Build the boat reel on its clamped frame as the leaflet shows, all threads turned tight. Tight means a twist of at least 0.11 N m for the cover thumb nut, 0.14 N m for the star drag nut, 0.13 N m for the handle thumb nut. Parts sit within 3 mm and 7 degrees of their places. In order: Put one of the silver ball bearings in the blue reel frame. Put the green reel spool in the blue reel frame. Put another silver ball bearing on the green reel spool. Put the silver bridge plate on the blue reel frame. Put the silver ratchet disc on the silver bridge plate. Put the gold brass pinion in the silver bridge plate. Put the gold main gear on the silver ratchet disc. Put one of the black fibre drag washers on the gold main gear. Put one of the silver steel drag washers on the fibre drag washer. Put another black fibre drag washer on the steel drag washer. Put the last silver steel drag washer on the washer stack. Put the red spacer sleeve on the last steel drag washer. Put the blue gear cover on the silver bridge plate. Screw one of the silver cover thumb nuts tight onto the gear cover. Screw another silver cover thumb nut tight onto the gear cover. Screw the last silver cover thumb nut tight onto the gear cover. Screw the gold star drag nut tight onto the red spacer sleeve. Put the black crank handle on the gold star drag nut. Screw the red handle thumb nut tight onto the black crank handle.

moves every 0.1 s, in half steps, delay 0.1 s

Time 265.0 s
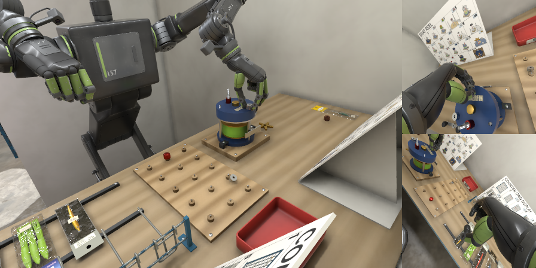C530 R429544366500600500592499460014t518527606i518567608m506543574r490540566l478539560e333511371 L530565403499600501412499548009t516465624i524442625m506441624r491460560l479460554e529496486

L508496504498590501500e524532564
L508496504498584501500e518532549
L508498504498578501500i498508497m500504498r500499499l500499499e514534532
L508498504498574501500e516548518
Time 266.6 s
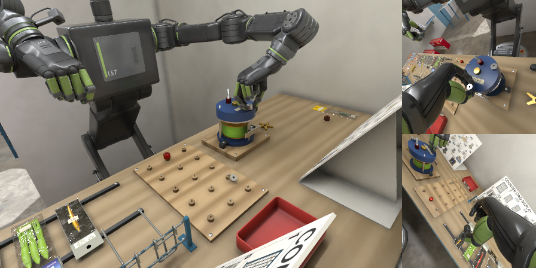C530 R430544366500600500592500460014t518527606i518567608m506543574r490540566l478539560e333511371 L532565403500600499600500492008t515463623i524441625m506439625r490457556l478458551e527522464

hold
hold
Lt499491497i498507498m500504499
Lt499492497i498506498
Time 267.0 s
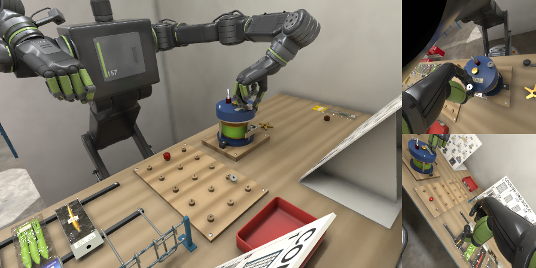C530 R430544366500600500592499460014t518527606i518567608m506543574r490540566l478539560e333511371 L531565403500600500599500485008t515464624i524442625m506440624r490457556l478458551e525522462

hold
L498500501t500489497i499507498
Lt500487496m500505498
Lt501485495i499508497
hold
Lt500488496i498507497
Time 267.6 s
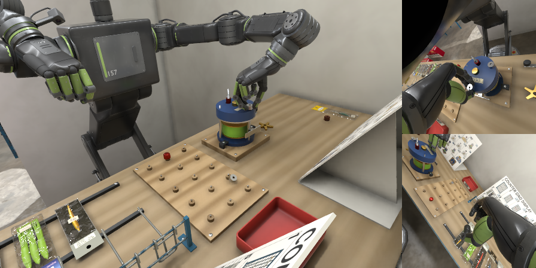C530 R430544366500600500592499460014t518527606i518567608m506543574r490540566l478539560e333511371 L531565403500600500599500485009t515465624i524442625m506440624r490457556l478458551e525522461

L498498501500494500500t500495498i499503499m500502499
L497498502500484500500t500501500i500499500m500499500e511494519
L500494503499450498500t500503500i500497500m500497500
L502488503499412498500t500503500i500496500m500496500e553490600
L504486505497390500500e553490624
